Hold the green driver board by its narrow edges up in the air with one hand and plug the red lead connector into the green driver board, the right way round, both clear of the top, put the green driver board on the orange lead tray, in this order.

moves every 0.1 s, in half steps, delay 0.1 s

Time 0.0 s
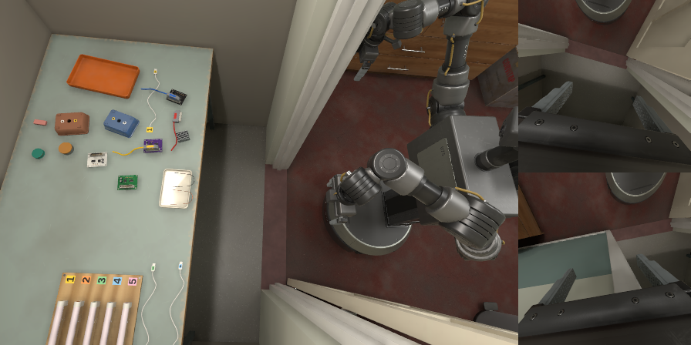C572 R611720431500600500499500400110e672655446 L577721298500600500499500400110e638660277

hold
R502500501
R504498505499496502500
R511498509494490506500
R518496516489482510500e544508535
R527498521483472513500e563514546
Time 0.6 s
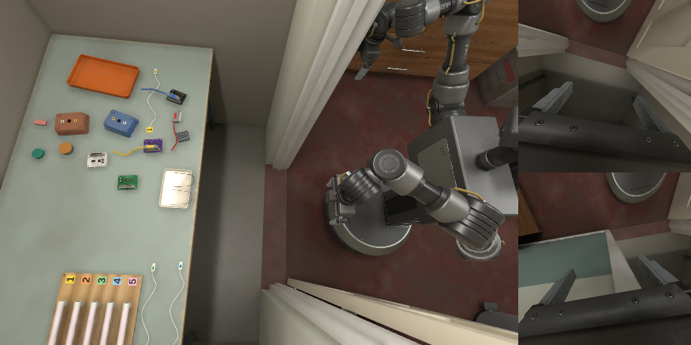C572 R612720432498600498503498400110e674655448 L577721298500600500499500400110e638660277

R534498521480464518500e577522557
R539502517477456521500e586536570
R543508510474450526500e594550577
R544512497471442531500e594566580
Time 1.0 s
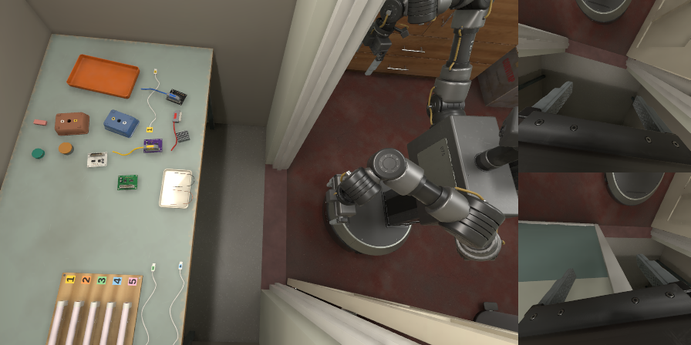C572 R619720436487597480533485407110e692662462 L577721299500600500499500400110e638660277

R545516481468434537500e592584583
R544516464468428544500e583598579
R543516446468424548500e567608574
R542512432470422552500e551614567
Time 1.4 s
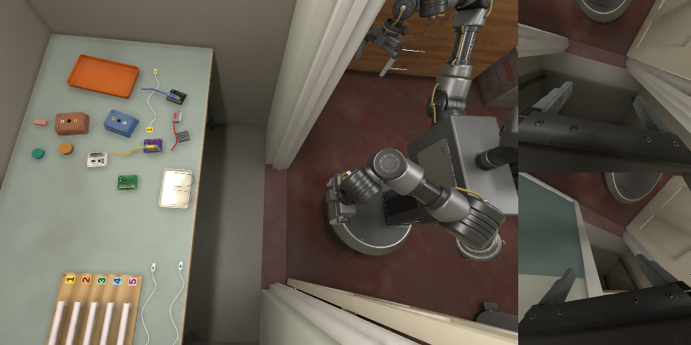C572 R628724430477585452575484435110e708679477 L577721299500600500499500400110e638660277

R542506420472422553500e530614558
R544500414474424554500e513612551
R545496412475428555500e498606541
R546492418477434552500e486598534
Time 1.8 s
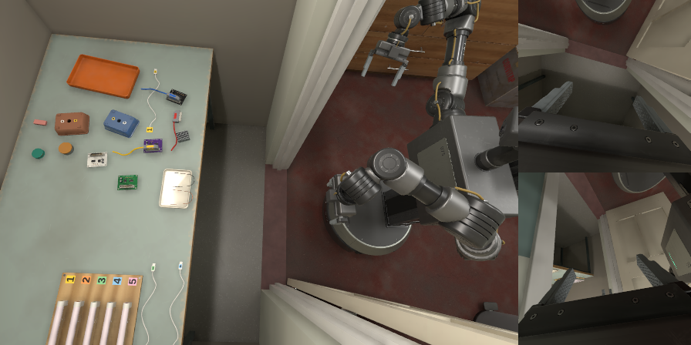C572 R636724414480567428598508481110e711700487 L577721299500600500499500400110e638660277

R546490425480440547500e477584526
R542490436485450540500e475566517
R533492450487462532500e479548511
R526494466492474521500
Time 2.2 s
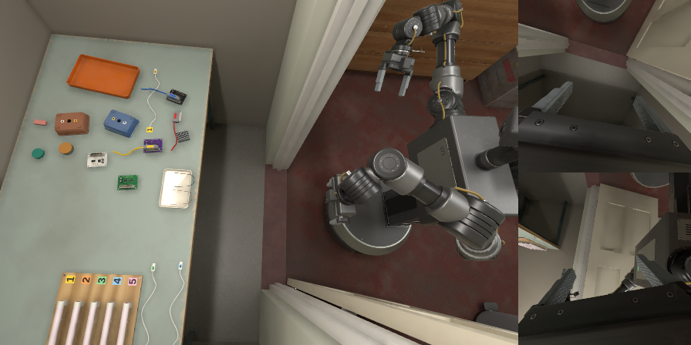C572 R644723402490554416593535512110e707713491 L577721299500600500499500400110e638660277

R513496482494486510500
R506498494498494503500
hold
hold
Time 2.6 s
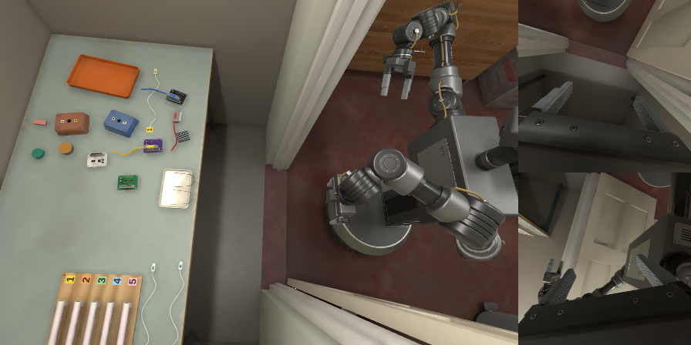C572 R646722400493551415590540517110e706716491 L577721299500600500499500400110e638660277

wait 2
R499500497499498502500
R499502497496496502500
R498502496493494503500e483526504
R496504495492490505500
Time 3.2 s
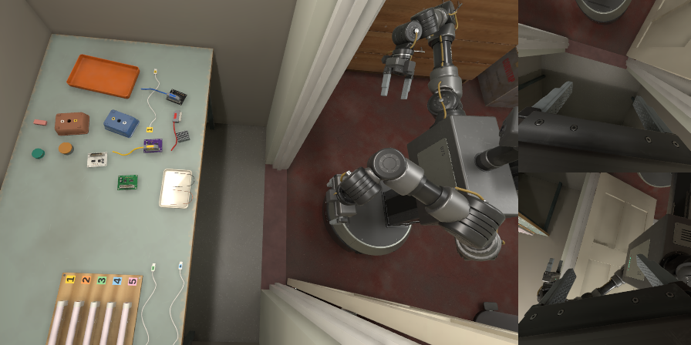C572 R646722399494550414589541518110e705718491 L577721298500600500499500400110e638660277

R494506491490486508500e458544503
R494508487489480510500
R494506480488476511500e434556499
R494508472487470513500e422554497
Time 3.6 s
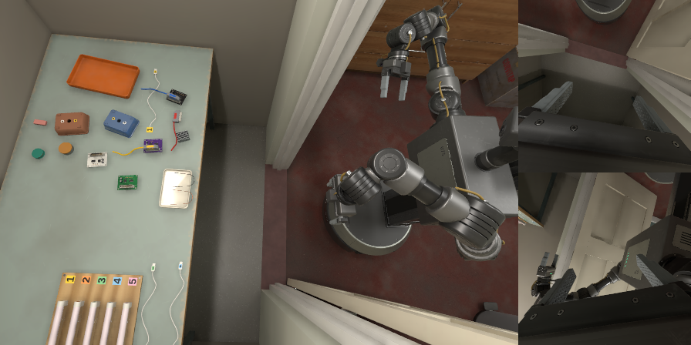C572 R645723398501544410585547524110e696727492 L577721299500600500499500400110e638660277

R494508464486466515500e410554489
R496510453488460516500e394546481
R498510442492456516500e378532469
R503508434495452520500e366518462
